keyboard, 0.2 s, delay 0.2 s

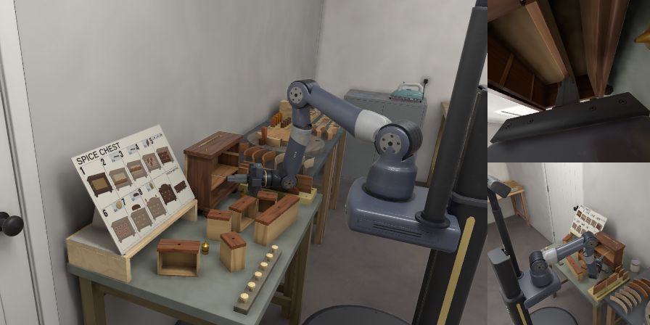R -21 574 1369, -99 0 -12, 0 100 0, 0. Base. Camera 685, 2 35 94, 100 -5 0

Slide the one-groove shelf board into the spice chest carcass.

> d25 r2 s1 q3 l4 z15 B 1 0 0.0
